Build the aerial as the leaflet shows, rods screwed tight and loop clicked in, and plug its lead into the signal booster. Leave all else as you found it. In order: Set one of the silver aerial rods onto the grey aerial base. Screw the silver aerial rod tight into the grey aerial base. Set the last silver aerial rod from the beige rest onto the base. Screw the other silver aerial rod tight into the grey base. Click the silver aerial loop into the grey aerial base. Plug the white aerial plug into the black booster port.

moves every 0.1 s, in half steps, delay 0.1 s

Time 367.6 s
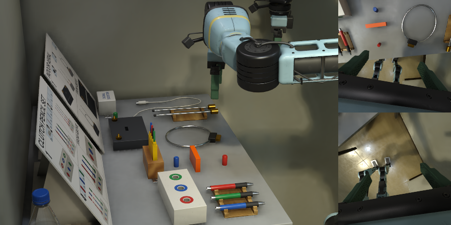C524 R586646690499600500517500599110e635549735 L533651620501600500516500599110e548605545

hold
B502502506
B507505521
B513510539
B517514551
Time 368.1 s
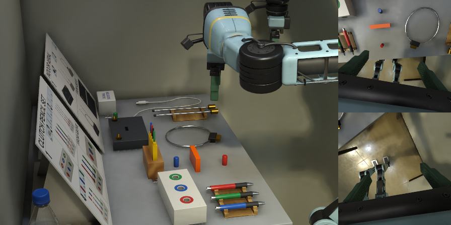C524 R582645686498600500512500599110e630550734 L531651614500600500512500599110e548605542

B518515554
B516512547
B511508533
hold
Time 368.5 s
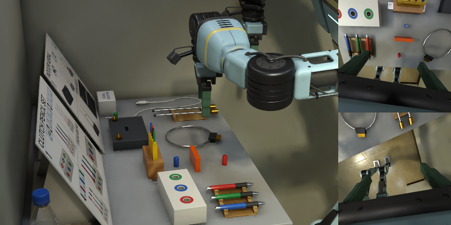C524 R561646669499600500497500600110e602549724 L522651590501600500497500600110e551605521

hold
B500500500
B502501506
B505503518
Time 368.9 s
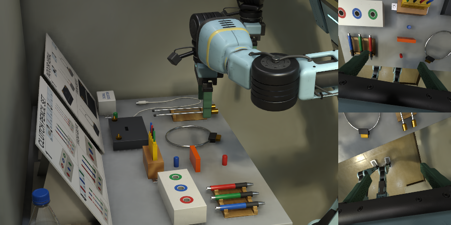C524 R560646668499600500496500600110e598549722 L522651589500600500496500600110e552605518

B509505533
B513507547
B516508558
B517509566
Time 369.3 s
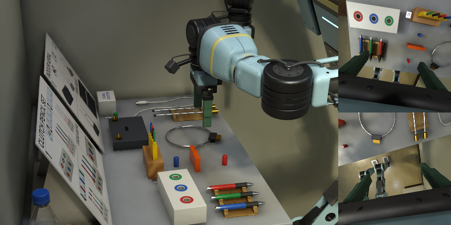C524 R549646656499600500485500599110e584550716 L520651573500600500484500599110e556605508

B517510568
B517510567
B516509560
B513507551
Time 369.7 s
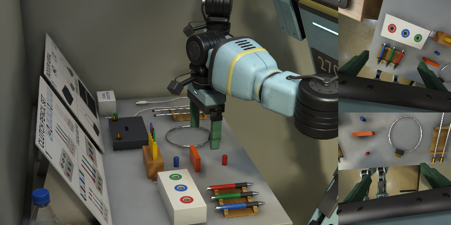C524 R532646631499600500465500594110e554549696 L520651543500600500465500594110e569605488

B510505538
B506503522
hold
hold
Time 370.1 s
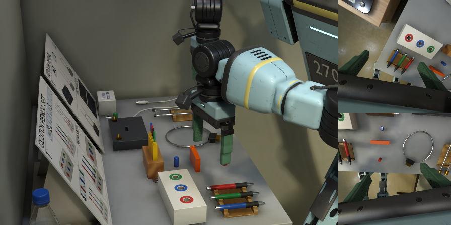C524 R525646617499600500456500590110e538549682 L522651529501600501456500590110e578605477

hold
hold
hold
hold
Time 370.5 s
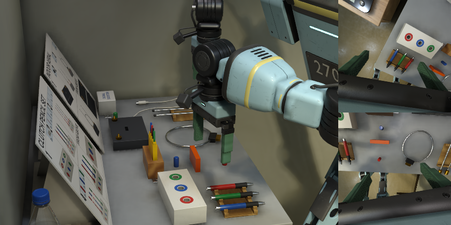C524 R525646618499600499456500590110e539549683 L522651530501600500456500590110e578605477

hold
hold
R499526541503506491460
R498552582504510484460
R497564598504512482460
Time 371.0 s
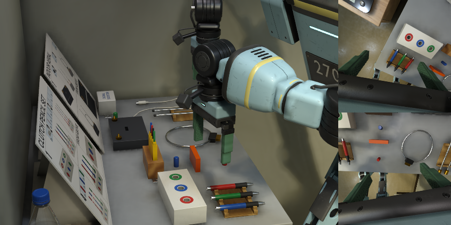C524 R525648621501600501458500591101e539552685 L522651529500600500456500590110e578605477

R497562598505512480460
R497562598508512480460
R497562598507512482470e517532531
R497560598507512482500
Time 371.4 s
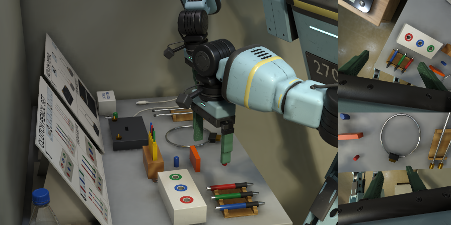C524 R524661642516599503467502594044e543565699 L522651530500600500456500590110e578605477

R497560598507514482500
R497560598507514482500
R495560599507512482500
R495560599507512482500
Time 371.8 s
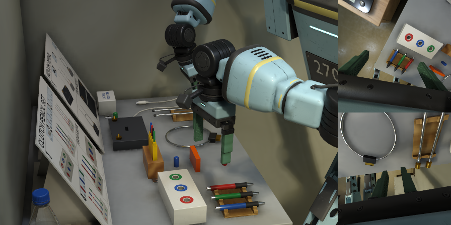C524 R523675664530595505477502597028e545571703 L522651530500600500456500590110e578605477

R497556589508512483500
R499534555506506489500
hold
R499500501501500501500
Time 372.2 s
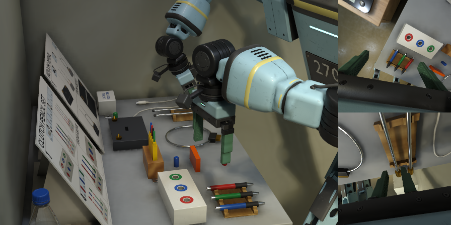C524 R522686682542590506485501599028e545581706 L522651530501600500456500590110e578605477

hold
R500500500
R500504500500500500497
R500524500
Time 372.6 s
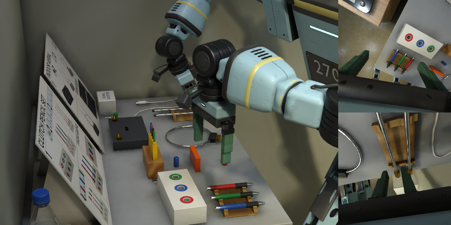C524 R522686682542591506485500599028e545581706 L522651529501600500456500590110e578605477

R500546500500502500500
R500550500e503558511
R500542500
R500524500
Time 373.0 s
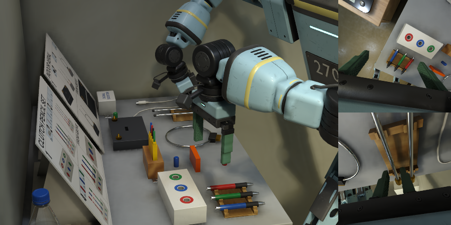C524 R522693682542591506486500599025e546590708 L522651530501600500456500590110e578605477

R500510500
hold
hold
R499500499500500500475
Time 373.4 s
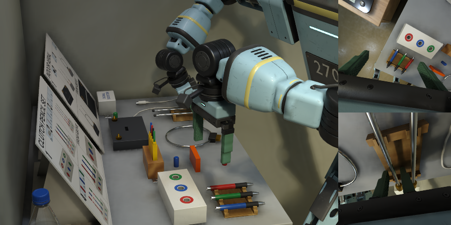C524 R522697682542591506486500599025e547595709 L522651530500600500456500590110e578605477

hold
R500500500
hold
hold
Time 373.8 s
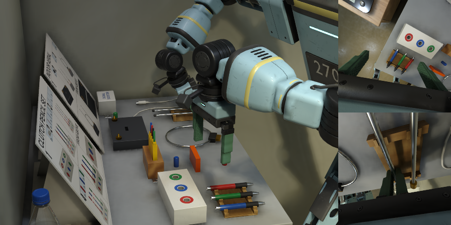C524 R522697682542591506486500599007e547595709 L522651530501600500456500590110e578605477

hold
R499470499501500501500
R496442496500500506500
R481434485497500517500
R470440471495500528500
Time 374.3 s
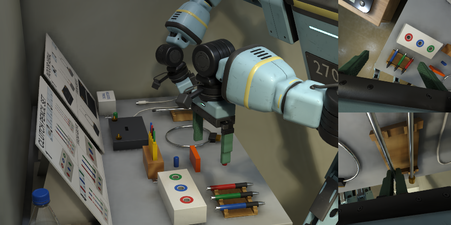C524 R521691681540592506486499599007e544585707 L522651530501600500456500590110e578605477

R457444458493500541500
R447448451492500548500
R440456444492500551500
R437464441492500554500
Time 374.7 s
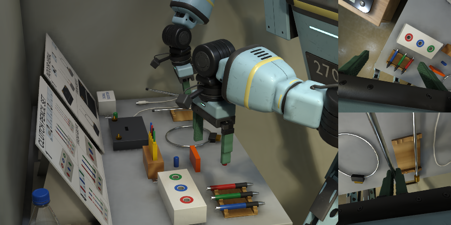C524 R513678673512599502485500599007e547566702 L522651530501600500456500590110e578605477

R437476438492500551500
R440486436492498545500e503528517
R437494430492498548500e510588549
R429496424491498552500e506626551
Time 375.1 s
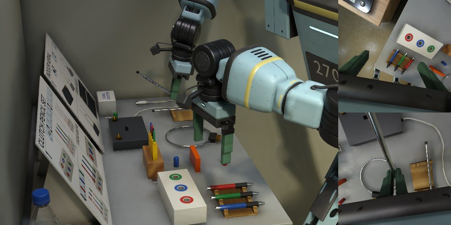C524 R500672659475597496484500599007e548564702 L522651529501600500456500590110e578605477

R421496420491498555500
R423496419492500554500
R424492417492500557500
R427492420492500557500
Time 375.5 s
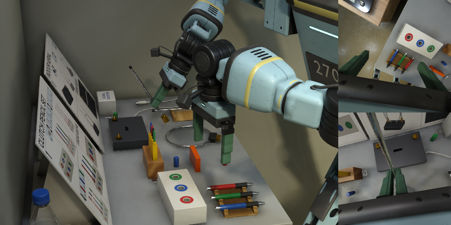C524 R484671642440580489483501599007e548594710 L522651530501600500456500590110e578605477

R430492423492500554500
R433492423492500551500
R453494442495500540500e512616448
R481500476e511554474
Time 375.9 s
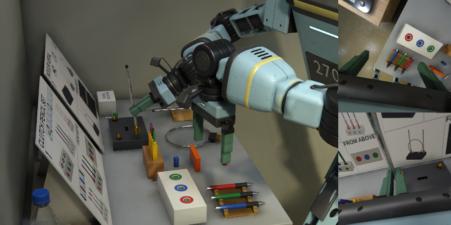C524 R469669626414549485483501599007e549632702 L522651530500600500456500590110e578605477

R497504497
hold
hold
hold
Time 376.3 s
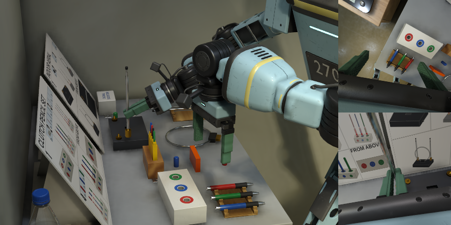C524 R466669623411542485483500599007e551638699 L522651530501600500456500590110e578605477

R489500509
R479500519
R473498521
R473500521
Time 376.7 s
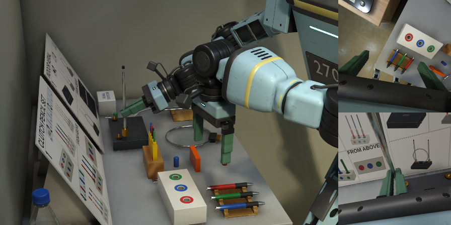C524 R463669625411542485483500599007e550637699 L522651530501600500456500590110e578605477

R478502517
R485504513
R492504509
R497502503
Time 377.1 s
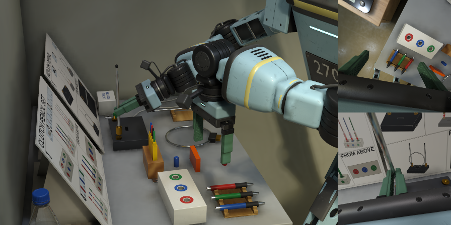C524 R459669629411542485483500599007e550635700 L522651530501600500456500590110e578605477

hold
hold
R501502499
R501506499
R500510500
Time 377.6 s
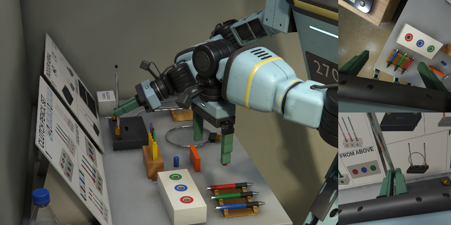C524 R459670628411542485483500599007e550635700 L522651530501600500456500590110e578605477

R500514500500500500500
R501512499
hold
hold
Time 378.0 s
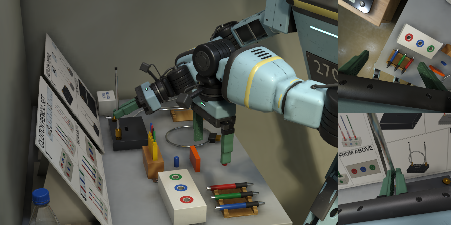C524 R458671628410542485483500599007e550637700 L522651530500600500456500590110e578605477

hold
R500500500500500500500
hold
hold
hold
hold
R500500500500500500523
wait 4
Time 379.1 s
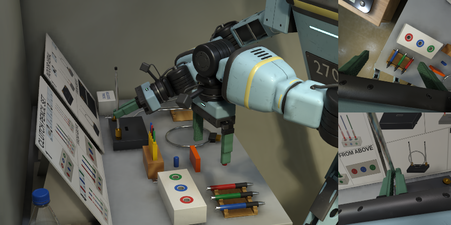C524 R458671628411542485483501599007e550637700 L522651530501600500456500590110e578605477

hold
hold
hold
R500488500503500491500
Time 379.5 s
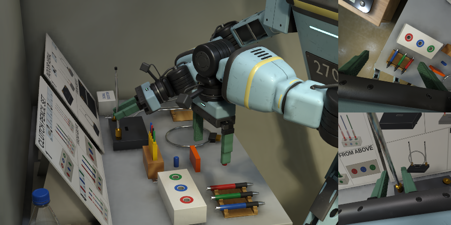C524 R458671628410542485483500599030e550637700 L522651530501600500456500590110e578605477

R504462501505500474500
R509440503507500462500
R510430501508500455500
R510428501509500453500
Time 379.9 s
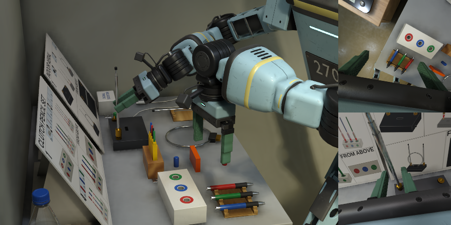C524 R459663629418556486484500599030e545628701 L522651530501600500456500590110e578605477

R507436501509498450500
R506452500508498449500
R501474499509500450500
R500490497509500450500
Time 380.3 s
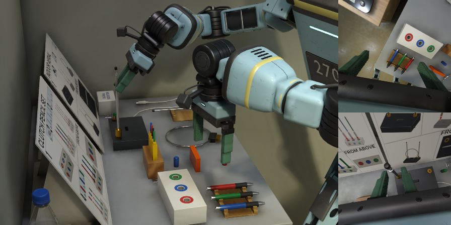C524 R461650629444582490483500599030e535623695 L522651530501600500456500590110e578605477

R497498497509500450500
R497498500509500450500
R499496499509500450500e450474437
R499496499511500455500e456460445
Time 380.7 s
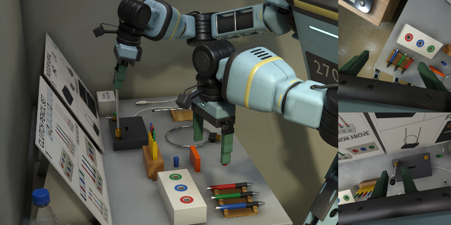C524 R461649629478598496483500599030e524624681 L522651530501600500456500590110e578605477

R499496501507500473500
R500498500
hold
hold
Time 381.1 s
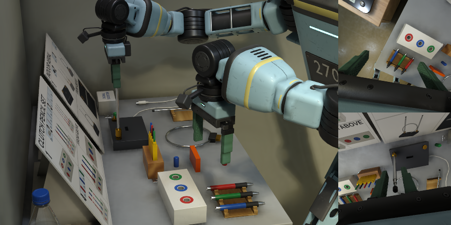C524 R461648629500600500483500599030e518619673 L522651529501600500456500590110e578605477

R499502501500452500492e500466517
R499502501499402499500
R500500503499386499500e500474514
R501504501499384499500
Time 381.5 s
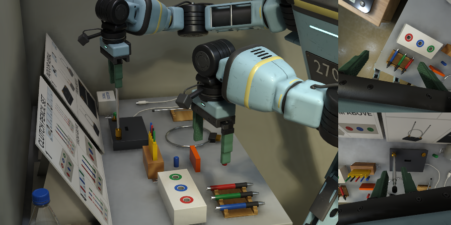C524 R461648629500600500449500586030e518614675 L522651529500600500456500590110e578605477

R499500501499386499500
R499500501499386499500
R500502500499384499500
R500502500499384499500
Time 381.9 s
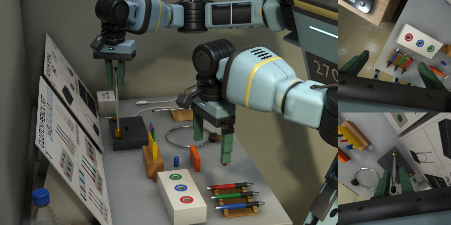C524 R461649629500600500401500517022e518612676 L522651530500600500456500590110e578605477

R500500500499384499500
R500500500499386499500e501488504
R499500501499386499500
R499502501499392499486
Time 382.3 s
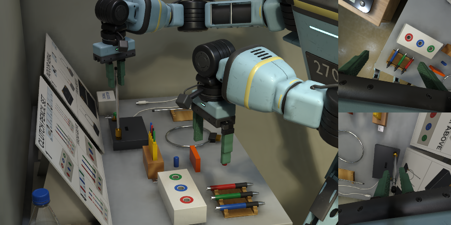C524 R461649629501600500424500435022e518611677 L522651530501600500456500590110e578605477

R501504501500432500500
R501500499500476500500
R501498501500496500497
R501498501500508500500
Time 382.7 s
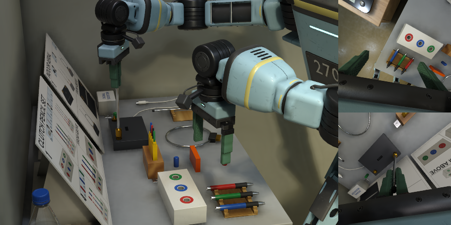C524 R461649629500600500466500406008e518610677 L522651529501600500456500590110e578605477

R500498503503550500500
R500498503503594500500
R501498501503614500500
R501498499503618500500e497500497
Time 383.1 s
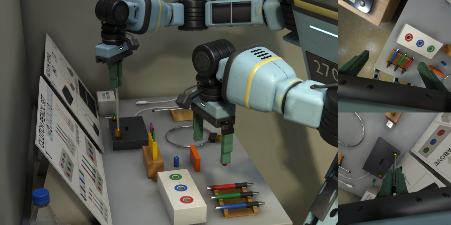C524 R461649629500600499435499424007e518611677 L522651530501600500456500590110e578605477

R500498500503618500500
R500498500503616500500
R501498499503616500500
R501498499503618500500
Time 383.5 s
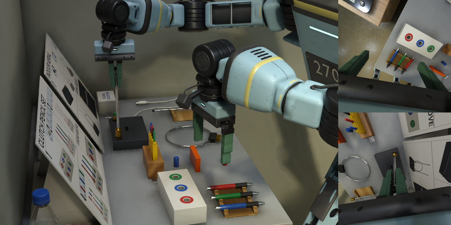C524 R461650629500600499400500502007e518612677 L522651530501600500456500590110e578605477

R500498500503618500500
R500498500503618500500e497502494
R500498500503618500500
R500498500503618500500
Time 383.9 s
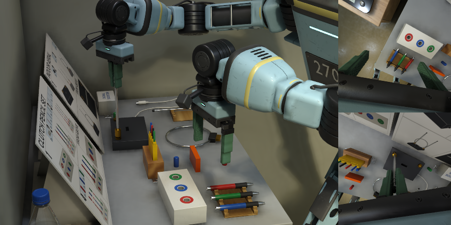C524 R461650629500600499438501579007e518614676 L522651530501600500456500590110e578605477

R500500500503616500500
R501498501503616500500
R500498503503618500500e499504496
R500500503503618500500
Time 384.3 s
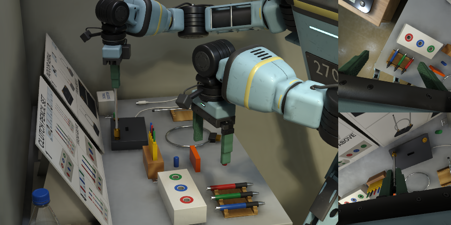C524 R461650629500600499522501598007e518616675 L522651529501600500456500590110e578605477

R501498504503618500500
R503500503504616499500
R503500503504618499500
R503500503504618499500e499506493
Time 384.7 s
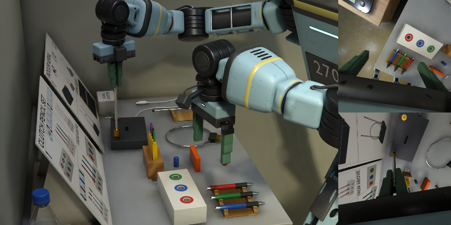C524 R460649629500600498589501545007e518618674 L522651529501600500456500590110e578605477

R501500504506616500500
R501500504504610499500
R503500503504576499500
R503500503504536499510
